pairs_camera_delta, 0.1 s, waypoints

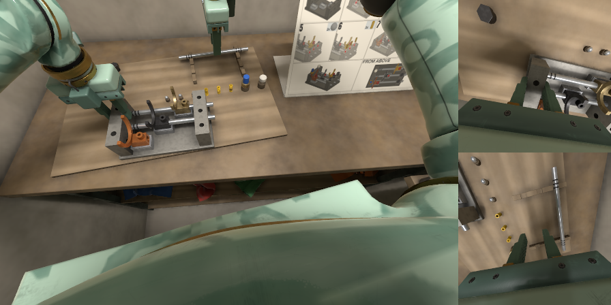R -37 -300 464, -4 31 95, -18 -94 30, 32. L -273 -94 413, 0 41 91, 99 -13 6, 30. Base. Camera 1252, 0 -41 -91

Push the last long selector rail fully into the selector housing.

R: position x=+0 y=-52 z=+56 rotation rx=+0.1 ry=+0.2 rz=+0.1 | L: position x=+1 y=+0 z=+0 rotation rx=+0.5 ry=+0.3 rz=+0.2 grip=-10 | base forward=+0 left=+0 turn_left=+0.0
